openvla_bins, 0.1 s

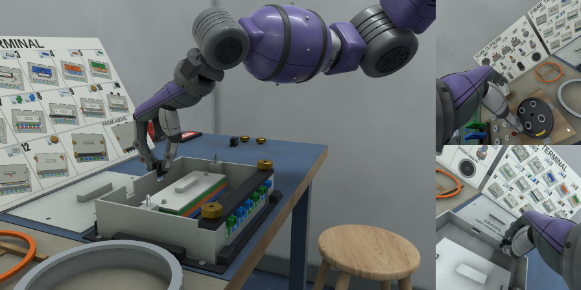R -96 29 625, 1 97 26, -90 -11 43, 9, tips 15 35 124, 23 59 125, 6 60 125, -10 43 56. L -212 -46 144, 1 97 25, 91 10 -41, 96, tips 15 12 123, 21 -106 124, 4 -106 125, -13 -107 122. Base. Camera 245, -1 -97 -25

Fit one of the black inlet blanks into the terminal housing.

128 129 128 128 128 128 0 128 128 128 128 128 128 128 128 128 128 128 128 128 128 128 128 128 128 255 128 128 128 128 128 128 128 128 128 128 128 128 128 128 128
